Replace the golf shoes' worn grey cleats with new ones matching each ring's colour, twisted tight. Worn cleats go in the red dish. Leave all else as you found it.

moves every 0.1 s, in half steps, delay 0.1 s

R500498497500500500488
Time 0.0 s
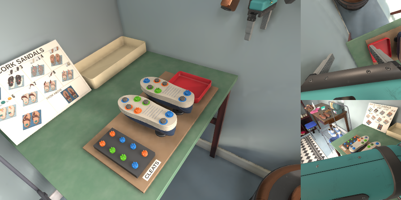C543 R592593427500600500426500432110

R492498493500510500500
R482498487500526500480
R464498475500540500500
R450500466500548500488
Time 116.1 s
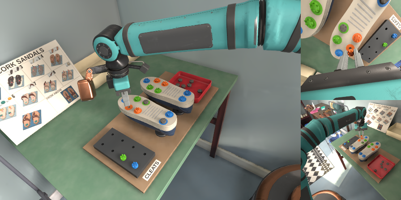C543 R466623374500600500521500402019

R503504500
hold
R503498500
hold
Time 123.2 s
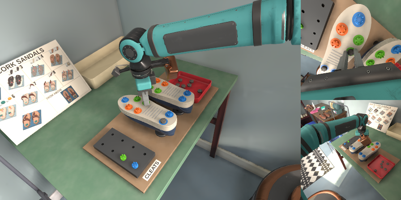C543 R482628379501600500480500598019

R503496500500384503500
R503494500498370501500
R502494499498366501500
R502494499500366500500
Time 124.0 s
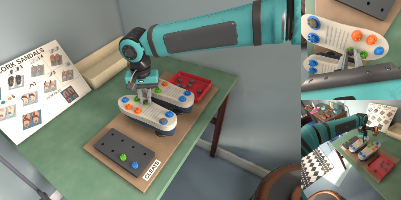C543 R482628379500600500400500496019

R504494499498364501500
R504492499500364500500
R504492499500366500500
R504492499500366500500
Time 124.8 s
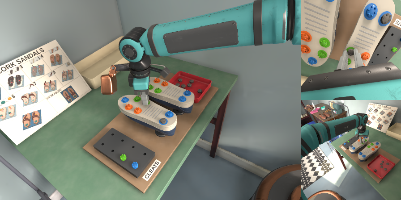C543 R482628378500600500513500401019

hold
R503496500500488500500
hold
hold
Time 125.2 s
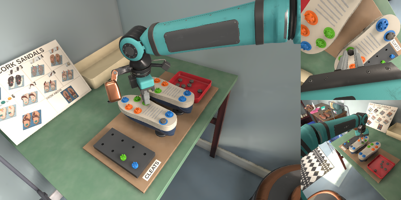C543 R482627378500600500536501407019

hold
R503480500
R505462503
R522446515500508500500
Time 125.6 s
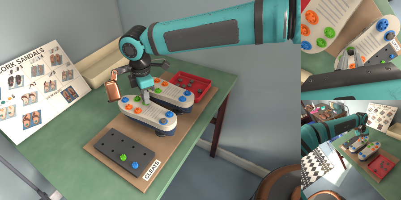C543 R482625379500600500536500407019

R545444534500516500500
R572454555500524500500
R591468573500526500500
R606482585500526500500
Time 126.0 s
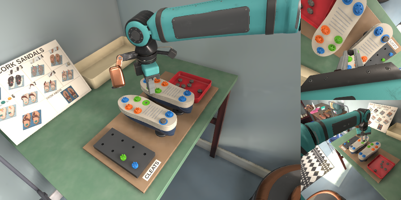C543 R490617385500600500527500404019

R609492589500526500500
R611496588500524500500
R611500588502524499500
R611506588502524499500
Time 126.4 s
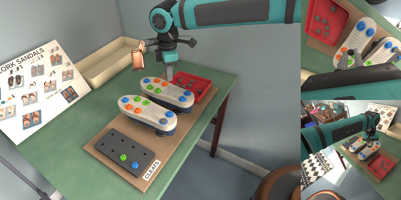C543 R510616401499600500511500401019

R610518587502526499500
R606534585502526499500
R598552578502526499500
R585578568502526499500
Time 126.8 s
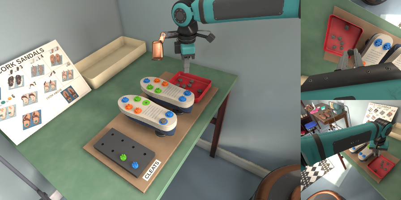C543 R526620414500600500497500400019

R569598555500526500500
R547608537500524500500
R529606520500524500500
R513590507
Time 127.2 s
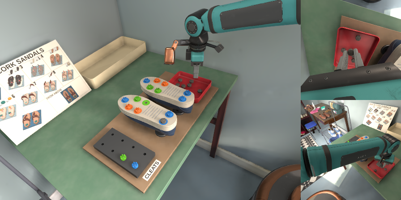C543 R537637423500600499482499402019

R506570501
R502546499
R502526499500500500510
R502510499500500500508
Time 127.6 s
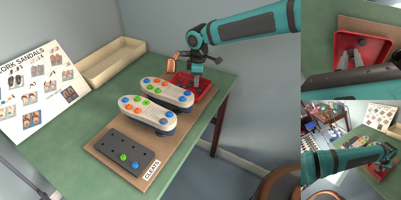C543 R538649424500600500477500403019

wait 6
R499498498
hold
hold
hold
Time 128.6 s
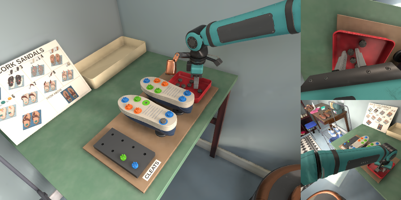C543 R538650424500600500477500403027

R502480499
R500460497
R498432494500498500500
R492412486500494500500
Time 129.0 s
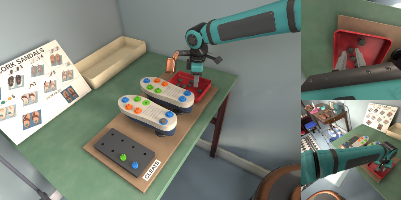C543 R538644424500600500477500403027

R478400469500490500500
R460394450500488500505
R443404428500488500500
R430420412500488500500
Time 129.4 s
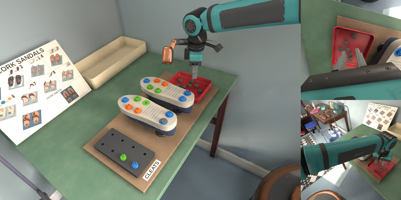C543 R532628417500600500484500401032

R422440401500488500500
R418454397500490500500
R415466394500490500500
R414474392498490501500
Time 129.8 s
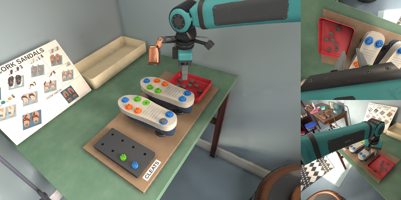C543 R520620402501600500489500401032

R413482390498488501500
R413486390498488501500
R413494390498488501500
R413496390498490501500
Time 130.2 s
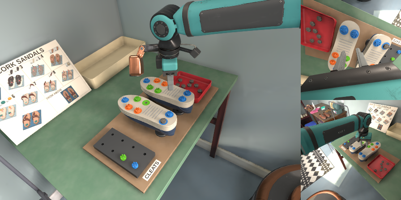C543 R505617384501600500496500400032

R413502390498490501500
R413504390500490500500
R413508390500488500500
R411514392498488501500
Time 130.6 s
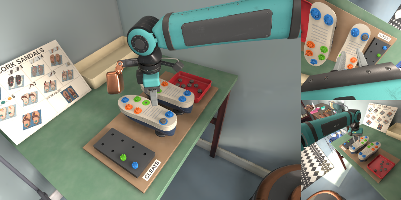C543 R488617363501600501503501400032

R413522393498488501500
R415530396500490503500
R419542398500490503500
R424554405498488501500
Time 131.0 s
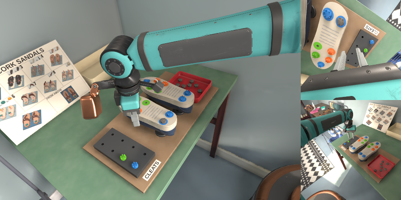C543 R474621347500600501509501400032

R437570417498488501500
R449582436498488501500
R469580458
R484572477
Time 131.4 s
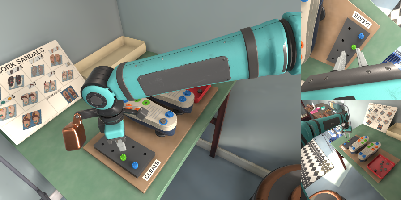C543 R463634334500600500516500401032

R495552491
R500532497
R502516499
hold
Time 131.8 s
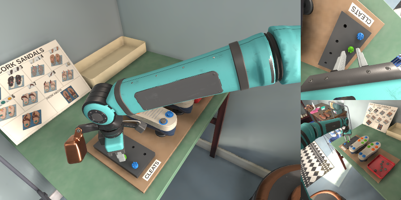C543 R462643332500600500517500401032

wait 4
R503496500
R504496502
hold
hold
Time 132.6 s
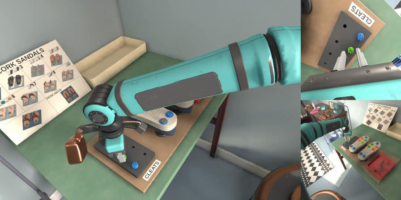C543 R462643332500600500517500401032

hold
R502508499
R500518500
R500522500
R502518499
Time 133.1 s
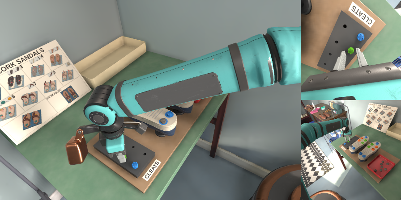C543 R462645332500600500517500401032

R503510500
hold
hold
R503496500500500500468
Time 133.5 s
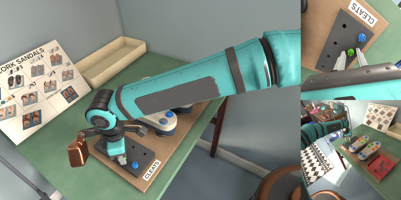C543 R462648332500600500517500401032

hold
hold
hold
R502496499
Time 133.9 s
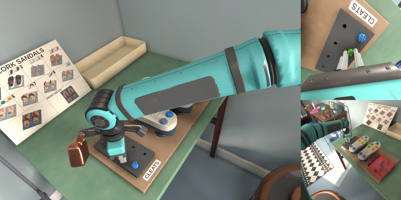C543 R462648332500600500517500401019

R502484499
R503470500
R504448502
R507428505
R509406518500498500500
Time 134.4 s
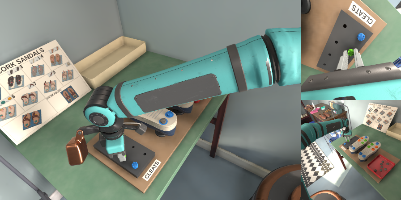C543 R462644332500600500517500401019

R517394535
R527398560500496500500
R538414583
R545440602500496500500
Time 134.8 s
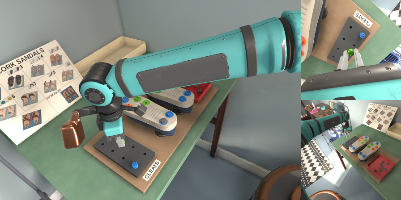C543 R464628337500600500518500402019

R551462613
R555480620
R555490620502498499500
R554498616502496499500
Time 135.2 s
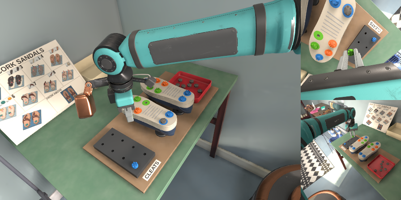C543 R472620355500600499520499402019

R548504605
R541508587
R532514566
R520516541
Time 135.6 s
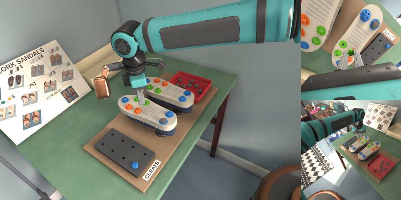C543 R480621373500600500521499402019

R509516518
hold
R503504500
hold
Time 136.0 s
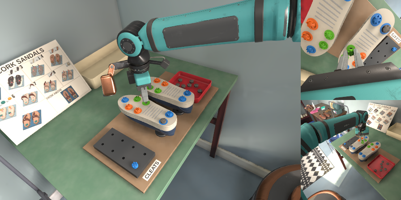C543 R482624379501600500521500402019

hold
hold
R504504499
R504512499
R504516499
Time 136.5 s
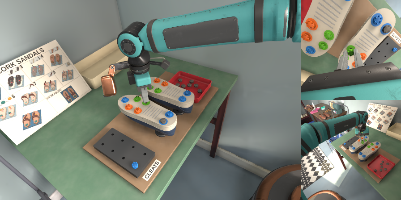C543 R482624379501600500521500402019

R503516500
R503512500
R503510500501506502500
R503504500501540502500
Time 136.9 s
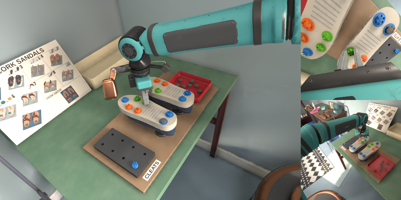C543 R482627379501600500521500402019

R503500500501580502500
R503500500500616500500
R503500500500632500500
R503500500500640500500
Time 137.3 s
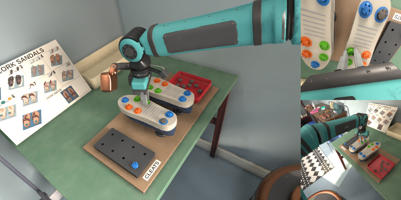C543 R482628378500600500475500403019

R503500500501640502500
R503500500501640502500
R503500500500640500500
R503500500500642500500
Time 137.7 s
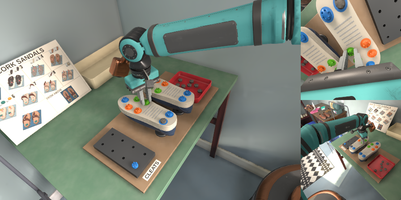C543 R482628379500600500412500453019

R503500500500642500500
R503500500500642500500
R503500500500640500500
R503500500500640500500
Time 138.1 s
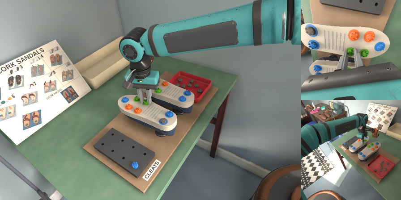C543 R482628379500600500406500534019

R503500500500638500500
R503500500500622500500
R503500500500602500500
R503500500500572500500
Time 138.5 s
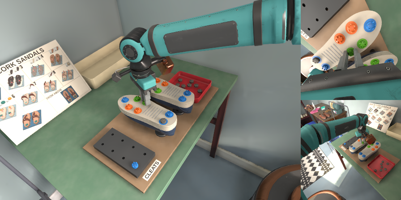C543 R482628378500600500456500590019

R503500500500548500500
R503500500500526500500
hold
hold
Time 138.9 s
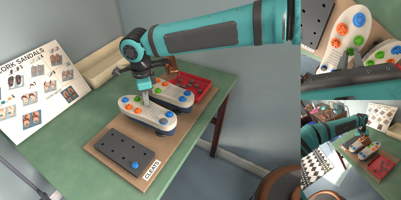C543 R482628379500600500482500598019

hold
hold
R503498500500500500510
R503496500500500500508
R503494500
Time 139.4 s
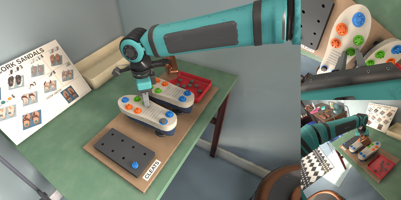C543 R482629379500600500483500598029

R504488499
R504478499
R505468496500500500505
R513460482
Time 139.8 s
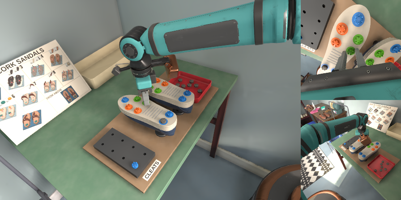C543 R483627379500600500483500599027

R527460460
R545466434
R555478415
R559492407
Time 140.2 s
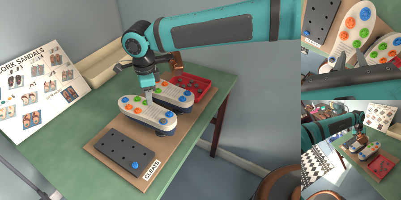C543 R487621371500600500483500599032

R557500411
R550506425
R539510443500502500500
R525514464
